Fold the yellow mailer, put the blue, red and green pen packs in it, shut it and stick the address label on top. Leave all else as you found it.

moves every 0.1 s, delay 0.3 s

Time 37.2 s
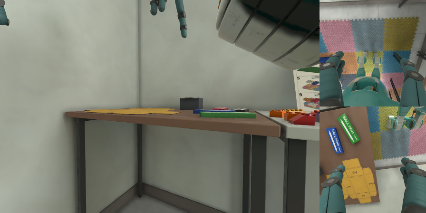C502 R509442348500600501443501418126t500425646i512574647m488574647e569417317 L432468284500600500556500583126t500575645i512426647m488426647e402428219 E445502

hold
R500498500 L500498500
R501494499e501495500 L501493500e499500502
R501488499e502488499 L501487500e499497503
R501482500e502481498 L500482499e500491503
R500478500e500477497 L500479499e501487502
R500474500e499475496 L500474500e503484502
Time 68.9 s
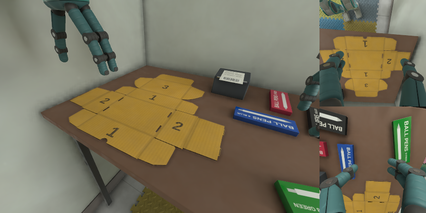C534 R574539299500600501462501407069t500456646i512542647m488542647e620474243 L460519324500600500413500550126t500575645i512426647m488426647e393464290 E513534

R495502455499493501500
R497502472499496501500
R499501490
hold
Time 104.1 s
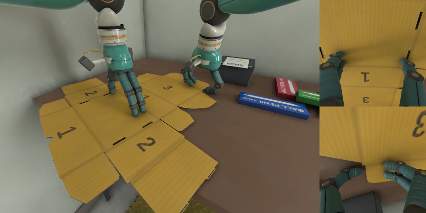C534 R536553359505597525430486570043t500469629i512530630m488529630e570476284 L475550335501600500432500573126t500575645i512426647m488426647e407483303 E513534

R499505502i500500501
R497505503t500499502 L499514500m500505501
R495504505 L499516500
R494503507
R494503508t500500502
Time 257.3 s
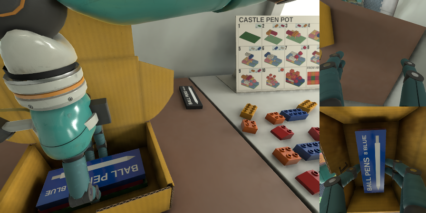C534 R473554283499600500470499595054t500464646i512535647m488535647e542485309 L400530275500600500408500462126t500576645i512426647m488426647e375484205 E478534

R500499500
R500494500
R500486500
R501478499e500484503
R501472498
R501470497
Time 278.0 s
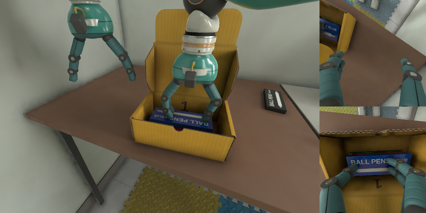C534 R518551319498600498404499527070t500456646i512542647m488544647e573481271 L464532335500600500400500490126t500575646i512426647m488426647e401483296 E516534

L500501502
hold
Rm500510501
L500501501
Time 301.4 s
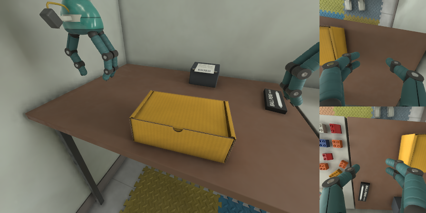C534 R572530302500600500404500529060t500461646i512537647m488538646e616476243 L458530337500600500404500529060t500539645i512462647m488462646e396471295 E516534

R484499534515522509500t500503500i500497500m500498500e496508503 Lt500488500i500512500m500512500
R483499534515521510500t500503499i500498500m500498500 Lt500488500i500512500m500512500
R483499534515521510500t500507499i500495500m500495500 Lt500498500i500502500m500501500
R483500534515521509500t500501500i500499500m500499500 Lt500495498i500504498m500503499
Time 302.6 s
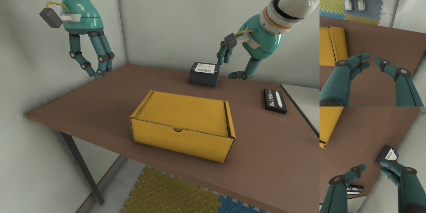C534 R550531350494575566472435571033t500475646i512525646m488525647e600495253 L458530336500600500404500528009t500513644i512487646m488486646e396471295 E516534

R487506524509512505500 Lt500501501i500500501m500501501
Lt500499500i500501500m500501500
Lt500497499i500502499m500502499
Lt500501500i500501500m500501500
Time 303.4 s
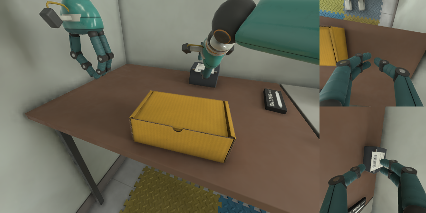C534 R540536370510557581507418557034t500474646i512525646m488525647e576504261 L458530336500600500404500529005t500511644i512489646m488489646e396471295 E516534

R505515514500501500500
R505516514500501500500
R506515515
R507513517500501500500
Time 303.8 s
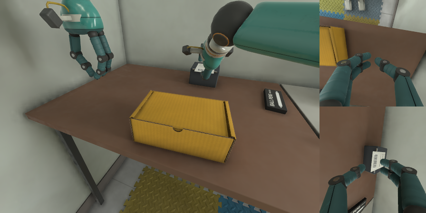C534 R541538372511557581507418557034t500474646i512525646m488525647e575504262 L458530336500600500404500528008t500513645i512488647m488488646e396471295 E516534

R508509518
R508505520
R506502516
R503500507
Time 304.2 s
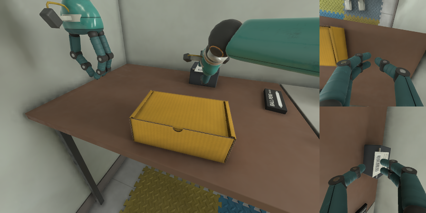C534 R544545379512557581508418557034t500474646i512525646m488525647e568503264 L458530336500600500404500528008t500513645i512488647m488488646e396471295 E516534

R501500501
R501500500
hold
hold
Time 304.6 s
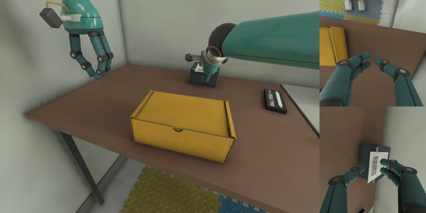C534 R546546385512558581508418557034t500474646i512525646m488525647e560499267 L458530336500600500404500529008t500513645i512488647m488488646e396471295 E516534

Rt500505500i500496501m500494500
hold
Rt500505500i500495500m500494499
Rt500505500i500494500m500494500
Rt500505500i500494500m500494500
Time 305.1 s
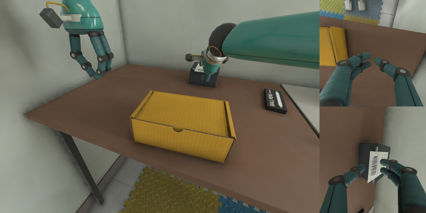C534 R546546385512558581508418557033t500475646i512525646m488524647e560499267 L458530336500600500404500529008t500513645i512488647m488488646e396471295 E516534

Rt500505500i500494500m500495500
Rt500505500i500494500m500494500
Rt500505500i500494500m500494500
Rt500505500i500494500m500494500
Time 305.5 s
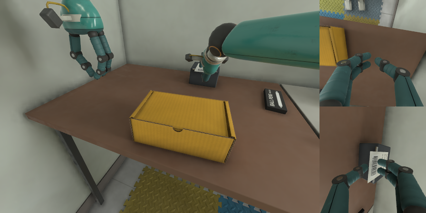C534 R546546385512558581508418557019t500481646i512518647m488517647e560499267 L458530336500600500404500529008t500513645i512488647m488488646e396471295 E516534

Rt500505500i500494500m500494500
Rt500505500i500494500m500494500
Rt500505500i500494500
Rt500502499i500497499m500498499
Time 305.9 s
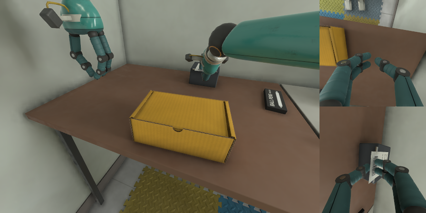C534 R546546385512558581508418557007t500487646i512512647m488510647e560499267 L458530336500600500404500529008t500513645i512488647m488488646e396471295 E516534

Rt500505497i500496497m500496497
Rt500506497i500496497
Rt500507497i500494497m500494497
Rm500494498
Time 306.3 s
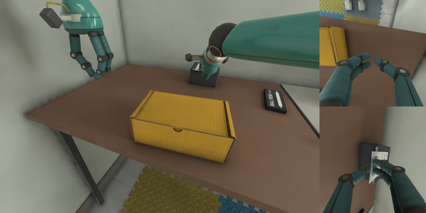C534 R546546385512557581508418557001t500490646i512508648m488507647e560499267 L458530337500600500404500528008t500513645i512488647m488488646e396471295 E516534

R500497500
R501490502
R502479504
R503468505
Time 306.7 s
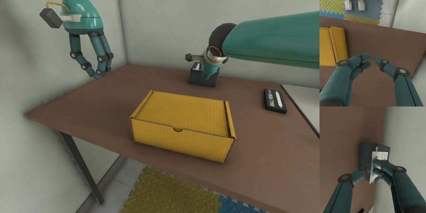C534 R546546385512557581508418557000t500491645i512508647m488507647e560499267 L458530336500600500404500528008t500513645i512488647m488488646e396471295 E516534

R501461504e512482505
R501460501
R498461496
R495463489
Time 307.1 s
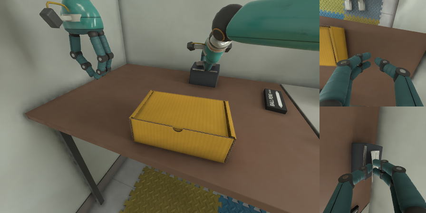C534 R547536387512557581509418557000t500493645i512507647m488505646e562496269 L458530336500600500404500529008t500513645i512488647m488488646e396471295 E516534

R495471489
R498487494
R500497499
hold
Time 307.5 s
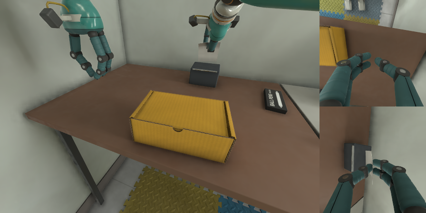C534 R546519384512557581508418557000t500493645i512507647m488505646e569490269 L458530336500600500404500529008t500513645i512488647m488488646e396471295 E516534

hold
hold
R494501484500489500500 L505500499
R489502468500477500500 L510500497
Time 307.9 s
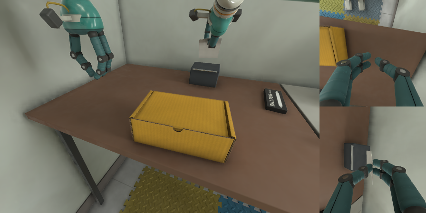C534 R546517383512558581509418557000t500493645i512507647m488505646e571489269 L458530336500600500404500528008t500513645i512488647m488488646e396471295 E516534

R490503461501473500500e551512475 L513500496
R488501461501472500500 L513499496501501500500
R486501461500472501500 L512500496
R486501462500472501500 L512501496
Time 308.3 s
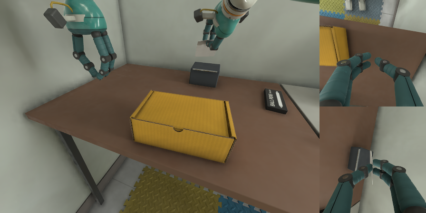C534 R542517375495557582496418557000t500493645i512507647m488505646e581493265 L461530336500600500404500528008t500513645i512488647m488488646e397471296 E516534

R487502462500471500500 L512501496
R487502462500471500500 L512500497
R487501462500472501500 L512500497
R487500463500472501500 L512500497
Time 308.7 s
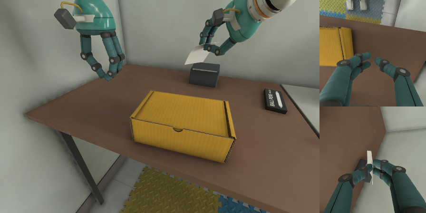C534 R536517358462556574474417549000t500493645i512507647m488505646e598494255 L467530334500600501404500529008t500513645i512488647m488488646e401472297 E516534

R486500464500472500500 L512500496
R485500463500471500500 L512500496500501500500
R486500463500471501500 L512500496
R486500464500472501500 L512500496
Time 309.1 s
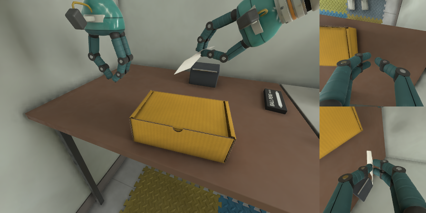C534 R530518342436556553456417534000t500493645i512507647m488505646e606492249 L472530333500600501404500529008t500513645i512488647m488488646e404473299 E516534

R485500464500472501500 L512500497501500499500
R486500467501474501500 L511500497
R489505481501484502500 L507500498
R491511495500494502500
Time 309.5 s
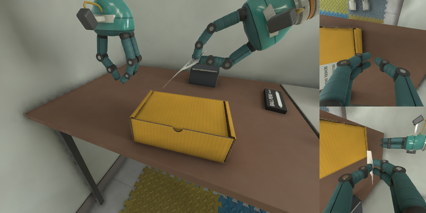C534 R523518325420555523447417513000t500493645i512507647m488505646e606495247 L477530331500600501405500530008t500513645i512488647m488488646e408474301 E516534

R492514502500499503500
R493514503500500503500
R499516501500500504500
R506519499500500504500 L503501499
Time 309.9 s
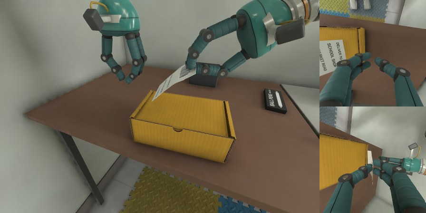C534 R518521318415553506447415502000t500493645i512507647m488506646e602499249 L480530330501600502405500530008t500513645i512488647m488488646e410474301 E516534

R511521497e503510490 L519502494
R513521496e505506491 L536503488
R514520497500500496500 L545504485
R511520497500500491500 L545506486
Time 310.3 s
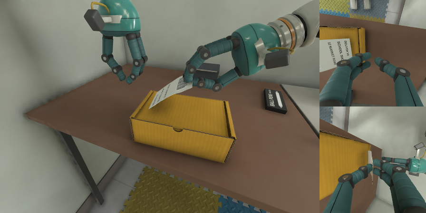C534 R519528318412548506452412502000t500493645i512507647m488506646e600504247 L481530330501600502405500530007t500513645i512488647m488488646e410474302 E516534

R507515498500500486500 L540513488
R504511498499500485500t500503499i500496499m500497499 L533520489
R502506500499501490500t500501500i500499500m500499500 L520521494
Rt500499500i500501500m500501500 L507519498
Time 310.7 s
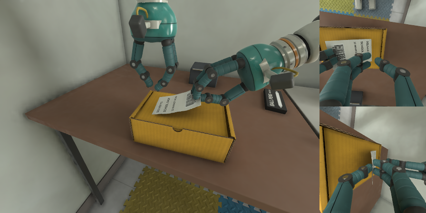C534 R524537317417555507445417502000t500493645i512507647m488505646e602505245 L499533324501600502405500530007t500513645i512488647m488488646e424477305 E516534

Rt500498500i500502500m500502500 L500516500
Rt500496500i500504500m500504500 L499512500
Rt500495500i500505500m500505500 L500510500
Rt500494500i500505500m500507500 L500509500
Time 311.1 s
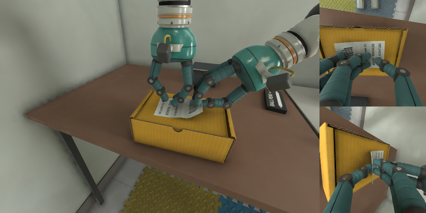C534 R525539316424565507435424503000t500492645i512508647m488506647e603502246 L507541322501600502405500530007t500513645i512488647m488488646e433482305 E516534

Rt500495500m500508500 L500509500m500498501
Rt500496500m500507500
Rt500497500m500506501
Rm500506501 Lt500501501
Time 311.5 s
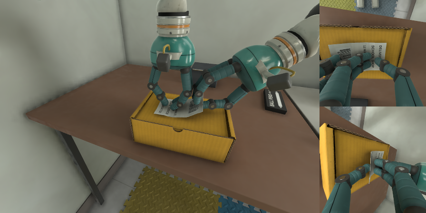C534 R525539317424565507435424503008t500486645i512512647m488510646e603502247 L507544322501600502405500530006t500513645i512489646m488490646e433484305 E516534

Li500498501m500496502
Rt500500501m500505502
Rt500501501 L500509500t500501502
Rt500502500 Lm500495502
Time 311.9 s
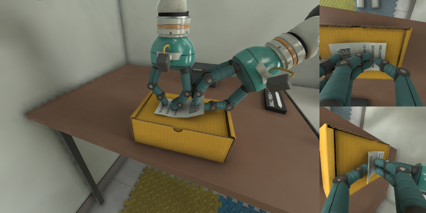C534 R525540316424565507436424503014t500482645i512514647m488513646e603502247 L507544322501600502405500530006t500513645i512489646m488490646e433484305 E516534

L500510499i500497501
Rt500502500 Lt500502502m500494502e502501500
Rt500502500
Rm500503502 Lt500503502
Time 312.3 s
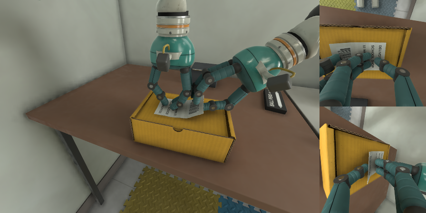C534 R525540316424565507435424503014t500483646i512514647m488515646e603502247 L507544323501600502405500530006t500512645i512489646m488490646e433484305 E516534

Li500498501m500494502
R500499501m500502502
R501499500m500502501 Lt500504502
R503500500t500500499 Lm500493502
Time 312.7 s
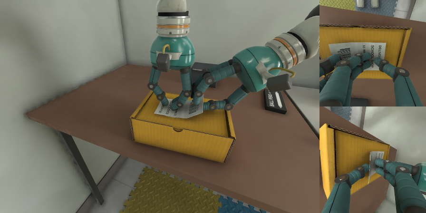C534 R525540316424565507435424503012t500485646i512514647m488515647e603502247 L507544323501600503405500530006t500512645i512488646m488489646e433483305 E516534

Rm500501500
Rm500500499 Lt500505502
Rm500498499
Rm500498499 Lm500492502
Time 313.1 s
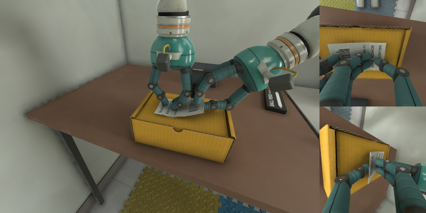C534 R525539316424564507436424503013t500485646i512514647m488516648e604502246 L507544322501600503405500530006t500512645i512488646m488489646e433483305 E516534

Li500497502
Lt500505503m500492503
Lm500492503
Rt500501500 Lt500506503i500496502
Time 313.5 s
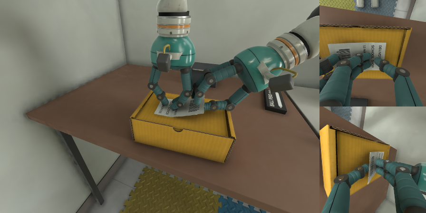C534 R525539316424565506435424503012t500485645i512514647m488514647e604502246 L507544322501600503405500530006t500512645i512489646m488489646e433483305 E516534

L500512499t500506502
Lm500492503
hold
hold
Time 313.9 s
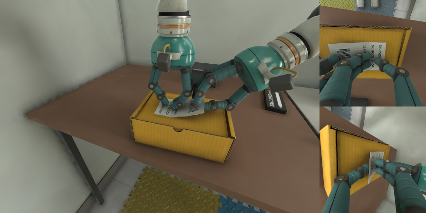C534 R526539316424565507435424503012t500485645i512514647m488514647e604502246 L507544322501600503405500530006t500512645i512489647m488488646e433483305 E516534

R500500501 Li500495501
hold
R501500502 Lt500506503i500494502
hold
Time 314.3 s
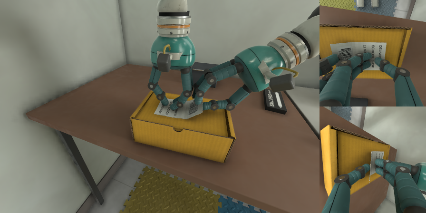C534 R526539316424565507435424503011t500485645i512514647m488514647e604502246 L507544322501600503405500530007t500513645i512489646m488488646e433483305 E516534

Lm500492504
hold
hold
R503500501
R505500500 L499512500m500491503
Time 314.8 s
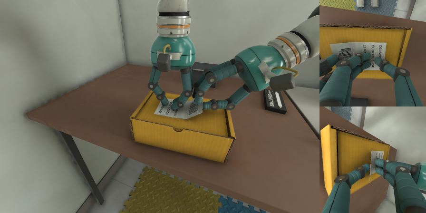C534 R526539316424565507435424503011t500485645i512514647m488514647e604502246 L507544322501600503405500530007t500513645i512488647m488489646e433483305 E516534

R507500499500500499500 Lm500490503
R509500499500500498500
R512499498500500497500
R516497496499500496500
R523494493499500496500 Lt500506502
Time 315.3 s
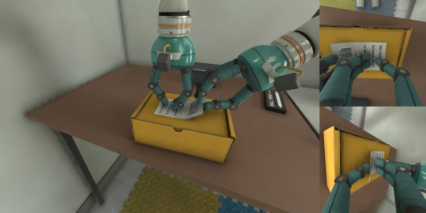C534 R527539316424565507435424503011t500485645i512514647m488514647e605501246 L507544323501600503405500530008t500513646i512488647m488489647e433483305 E516534

R527492492 Lm500490503
R519495495500500499500
R507499499
Lm500489503
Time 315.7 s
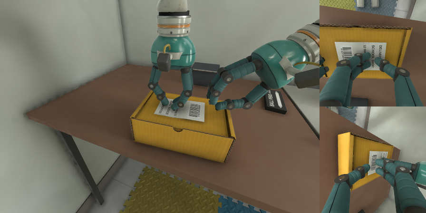C534 R535537313428569506431428503011t500485645i512514647m488514647e609498243 L507544323501600503405500530008t500513646i512488647m488489647e433483305 E516534

hold
hold
hold
R501501502
Lm500490504
